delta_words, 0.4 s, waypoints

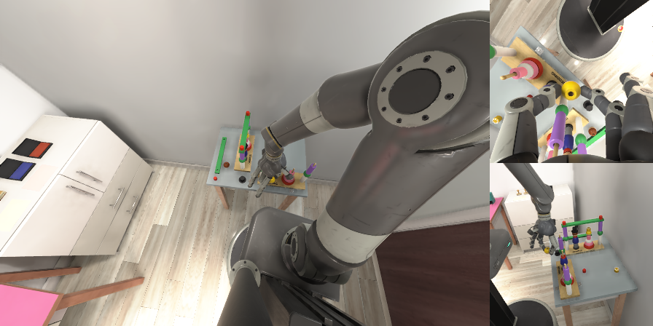R 122 702 300, 7 99 -11, -84 0 -55, 31, tips 0 -29 175, 30 95 176, 0 25 178, -30 97 176. Camera 870, 0 88 48, 100 0 0

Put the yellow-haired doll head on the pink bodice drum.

R right 83 up 36 away 37 ccw 4 close 15t500510497i500499500m500486496r500499500
